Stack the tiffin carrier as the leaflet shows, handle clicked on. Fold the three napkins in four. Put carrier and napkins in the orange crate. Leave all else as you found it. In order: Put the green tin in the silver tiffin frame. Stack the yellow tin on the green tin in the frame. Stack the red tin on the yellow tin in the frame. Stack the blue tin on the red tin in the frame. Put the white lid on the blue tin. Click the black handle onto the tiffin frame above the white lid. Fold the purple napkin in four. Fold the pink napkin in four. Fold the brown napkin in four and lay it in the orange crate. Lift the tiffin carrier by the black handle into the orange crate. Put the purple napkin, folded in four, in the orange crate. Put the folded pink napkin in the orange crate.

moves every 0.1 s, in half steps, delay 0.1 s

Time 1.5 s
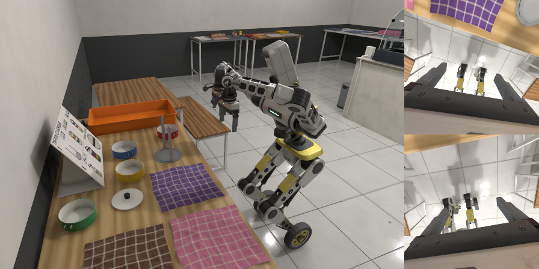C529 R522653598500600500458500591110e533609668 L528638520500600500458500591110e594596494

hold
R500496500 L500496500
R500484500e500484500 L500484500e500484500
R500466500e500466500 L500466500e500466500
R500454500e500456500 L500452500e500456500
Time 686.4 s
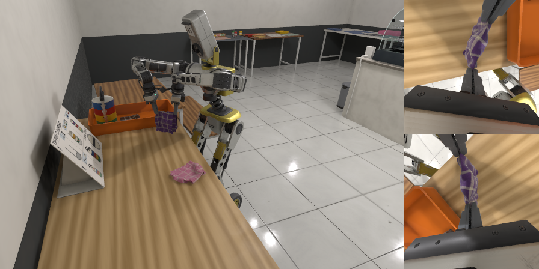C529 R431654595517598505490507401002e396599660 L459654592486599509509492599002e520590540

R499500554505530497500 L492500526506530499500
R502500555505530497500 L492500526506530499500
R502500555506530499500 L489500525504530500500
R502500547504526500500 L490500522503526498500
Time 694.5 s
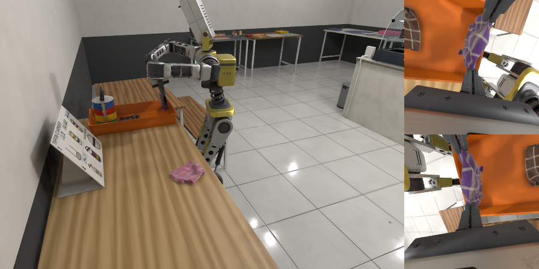C529 R426649679528596493409524466002e437586750 L434648652517596523591476534002e440585570

R497546499503500489500e485516481 L497546499505500488500e500532500
R496546498503500489500 L495546499505500488500e498530501
R489542497503500489500 L489542497505500488500
R482540492505500488500 L483540494504500491500
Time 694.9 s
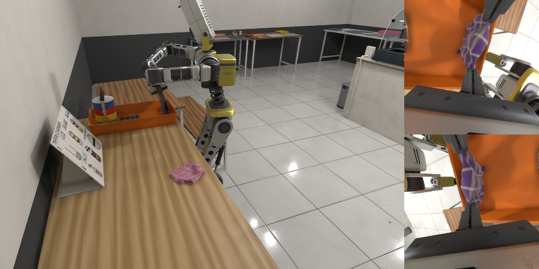C529 R425659679536593495411533467002e434590746 L433658652525593526588467533002e440592570

R473534490504500491500 L473534490503500494500
R468528489 L467528487503500494500
R465526488501502497500 L464524486501500495500
R464526486502500496500 L465526488501500497500
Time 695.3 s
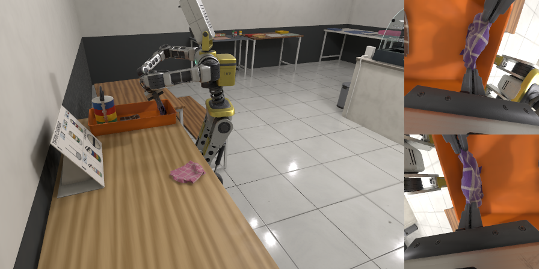C529 R419666677541591497413538468002e430594740 L427665650531591528586461532002e440599570

R464526486 L465526488501500497500
R465526488 L467528487
R466528490500502500500 L467528487
R468530489 L468530489
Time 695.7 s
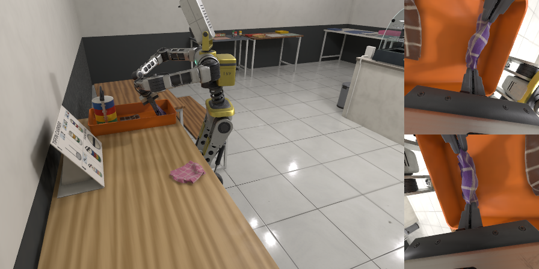C529 R413671674543590498414540468002e427598732 L421670647532590529585459532002e440604572

R468532489500500500500 L468530489
R468530489 L468530489
R468530489e491514461 L467530487e497512518
R467530487 L468530489e498512520
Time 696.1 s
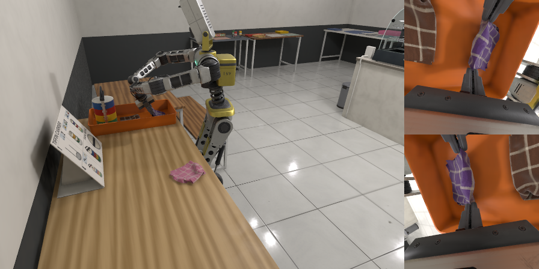C529 R405678671543590498414541468002e425603725 L413677644532590529586459532002e440608575

R467530487 L465530488e499516522
R468528489 L466530490e500516523
R471526489 L472526491
R476522491 L477520492
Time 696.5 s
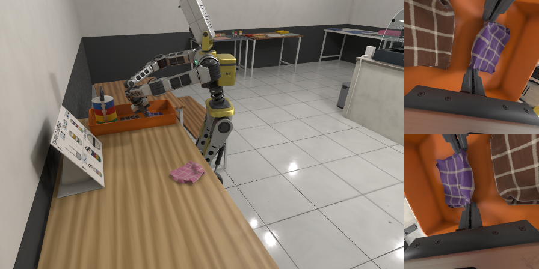C529 R398684669543590498414541468002e424607716 L406684642532590529586459532002e439611580

R483516494 L482514492
R488510495 L488510495
L494506497
R497502499
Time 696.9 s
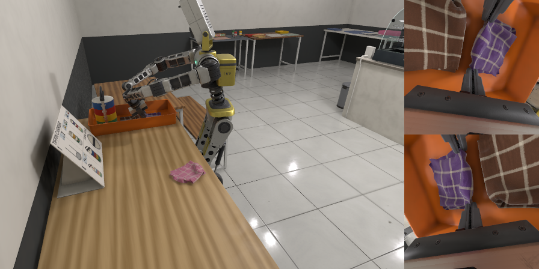C529 R395687667543590498414540468002e424610710 L403687640532590529586459532002e439613583

hold
hold
R504498500500500500510 L502498503500500500510
R507498500500500500524 L505498504500500500524
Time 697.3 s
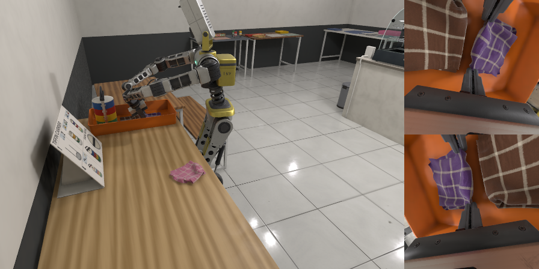C529 R394687667543590498414540468002e424610709 L403687640532590529586459532003e439613584

R509496499 L508494507501500502500
R511492498498500504500 L509492508499500505500
R502484496495500512500 L499486503495500512500
R488478495493500520500 L487480498494500517500
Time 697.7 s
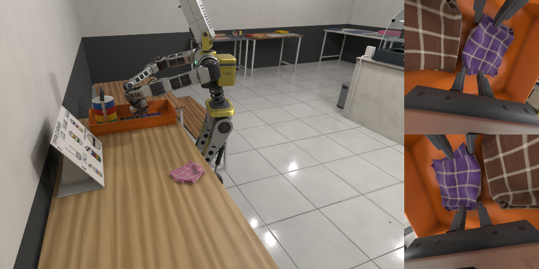C529 R396686667541591497413538468026e424609712 L404685642530591528587462532026e439612582

R480472493492500523500 L480472493492500523500
R481462495492500526500 L482462492490500527500
R492444498490500527500e507452556 L491444496490500527500
R503432501489500525500e512446560 L503434501491500524500e499436475
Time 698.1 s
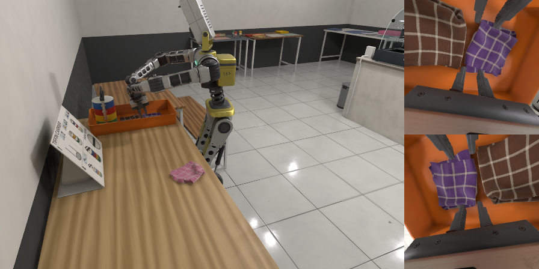C529 R393679666524597492408520466026e424603721 L400678641513597522592480534026e439606577

R505454501493500516500 L505454501495500515500
R503484501
hold
R500500500
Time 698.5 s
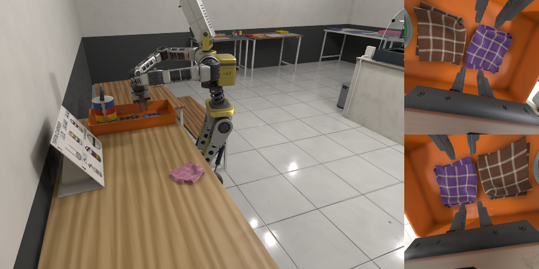C529 R394671666515598487407510466026e426596729 L401671641504598519593490535026e439597574

R503494501502500499509 L503494501500500500504
R505474501 L506472503
R509450504500500500516 L509448504500500500504
R511436507 L511436507
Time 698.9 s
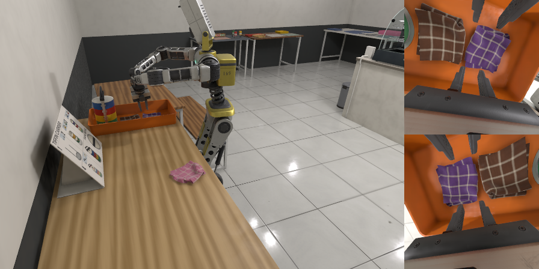C529 R394668666515598488407510466044e426595730 L402667641504598519593489535034e439596573

R513438506 L513440506
R507462505 L507462505
L503488501
hold
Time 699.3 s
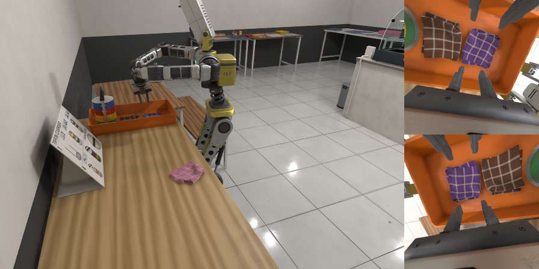C529 R396657668515598488407510466044e427590734 L404657642504598519593490535034e439590572

hold
hold
B500500505
B500500512
B500500521
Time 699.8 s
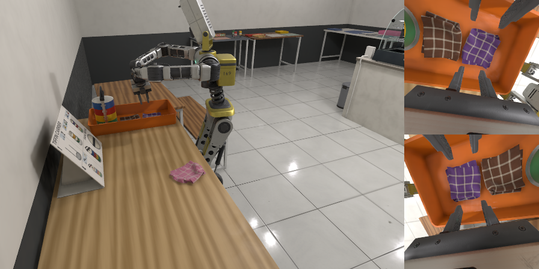C529 R396657667515598488407510465044e427590733 L404657642504598519593489535034e440590572

R501500497 B500500530
L501500497 B500500539
B500500547
B500500554
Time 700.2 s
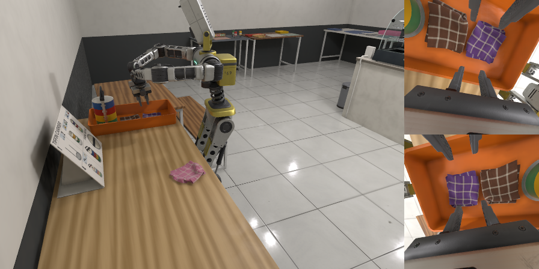C529 R395657657516598489410510458044e420590725 L405657632503598519590489543034e447590565

R499500498 B500500560
B500500566
B500500572
B500500576
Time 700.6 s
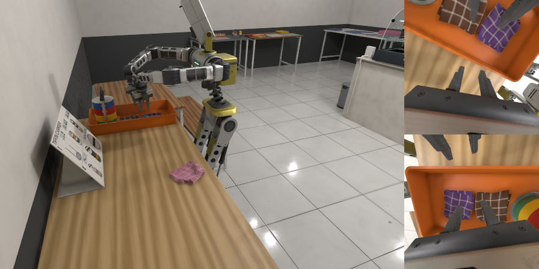C529 R396657636518598492419510443044e409590707 L410657613499598519581489558034e463590555

R502500499 B500500579
B500500582
L501500497 B500500583
L501500497500498500500 B500500584
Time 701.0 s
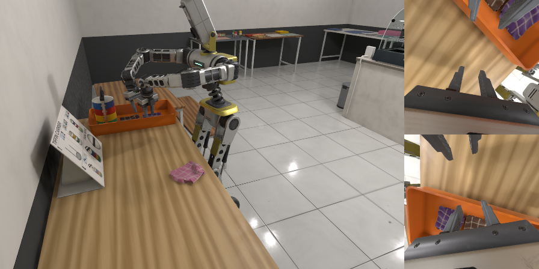C529 R403658608519598497434510425044e399590681 L422657590495598518565489575034e487590545

B500500583
B500500582
B500500580
B500500577
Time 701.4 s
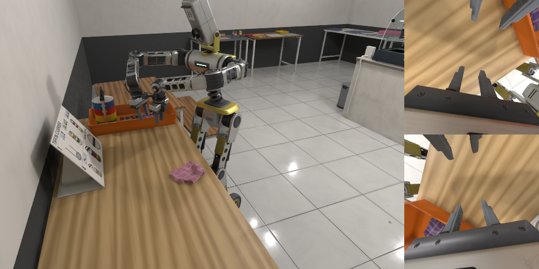C529 R417658582519598502455510411044e395590651 L440657568490598517544489589034e514590541

B500500572
B500500567
L498500501 B500500561
B500500555
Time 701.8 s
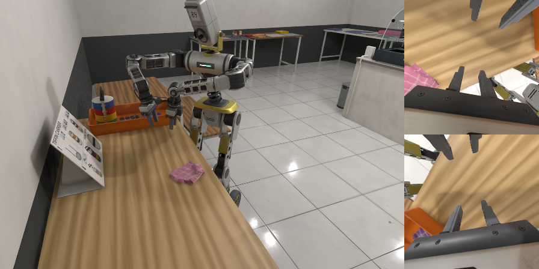C529 R435658563519598506475510404044e398590626 L460657554487598514524489597034e538590544

R498500501 B500500547
B500500539
L498500501 B500500531
B500500523
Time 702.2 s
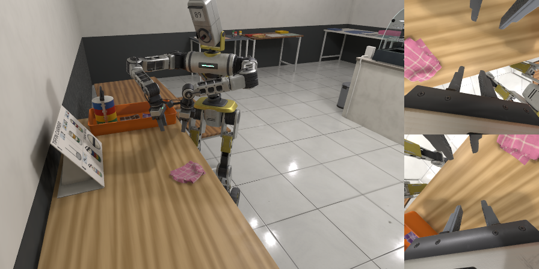C529 R448657552518598508489510401044e403590609 L475657547485598512510489599034e554590548

R498500501 B500500514
L498498501499502498500
hold
L498500501
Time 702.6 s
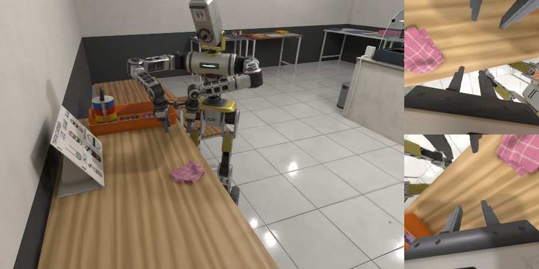C529 R453657549517598509494510401044e405590604 L480657546485598511505489599034e558590550

hold
hold
hold
R504504495498504501500 L503504494498504501500
R513508490497508502500 L507508484497508502500
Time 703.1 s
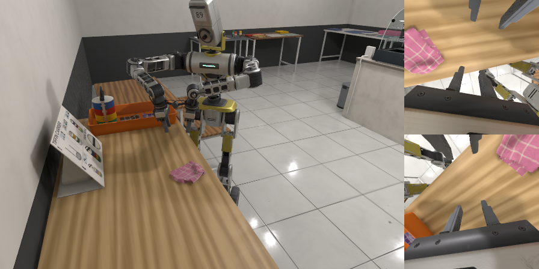C529 R453657549517598509494510401044e405590604 L479657546485598511506490599034e558590550

R521512485493512504500 L514512473493512504500
R526516480491516505500 L518516467491516505500
R531520473489520504500 L522520457490520506500
R535522468487524505500 L524524449487524505500
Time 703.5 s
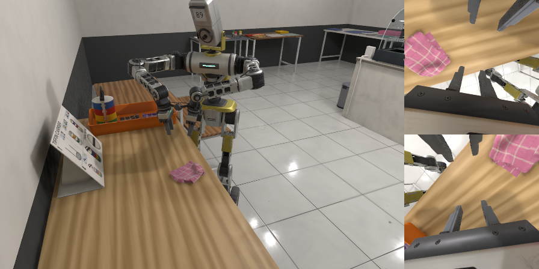C529 R458660546515599502483505402044e407590602 L482660540483598507517495599034e560591550

R538524466485526506500 L526526446485526506500
R539524468485526506500 L525526448486526508500
R539524468485526506500e533502474 L525526448486526508500
R537524467486528508500e542500469 L525524448486526508500
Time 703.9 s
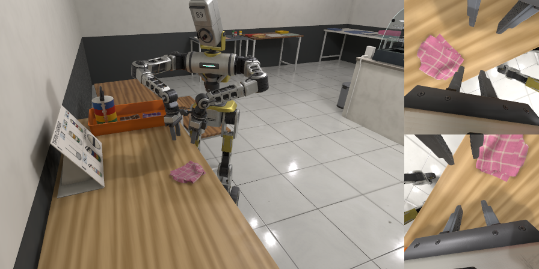C529 R466666539510599490465494406044e413592597 L488665529479598501535506594034e566595550

R537524467486528508500e545502469 L525524448485526506500
R538524469485526506500e544506472 L525524448485526506500
R537522467485526506500 L524526447486526508500
R538522469485526506500 L524524447486526508500e515516503
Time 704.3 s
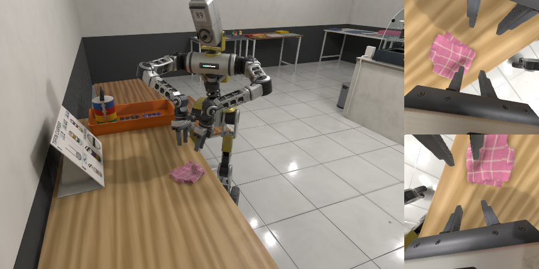C529 R474671532501598478448482416044e422593591 L493670518474596496552518584034e570599550

R538524469487526505500 L525524448485526506500e514514504
R536524470487526505500 L525524451485526506500e515518505
R531520473488522507500 L522522455488522507500e509520504
R526516478490518506500 L517518462490518506500
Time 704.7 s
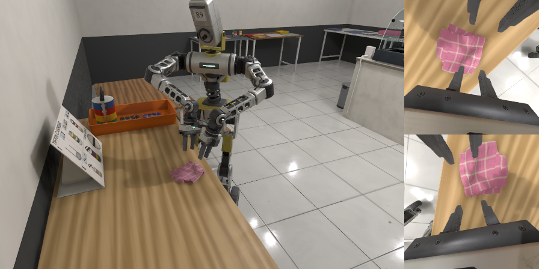C529 R481676525492595470434472430044e433596586 L499676507468594491565529570034e573603551

R518512483491514505500 L512512472491514505500
R513510490495510503500 L508508482493510504500
R509504495 L506504490
R503500498499502498500
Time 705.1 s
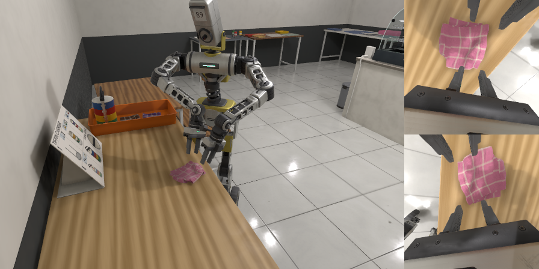C529 R485678522486593466429466438044e442598584 L501678502464593490570534563034e574606551

hold
R500500500500500500500
R500500500
hold
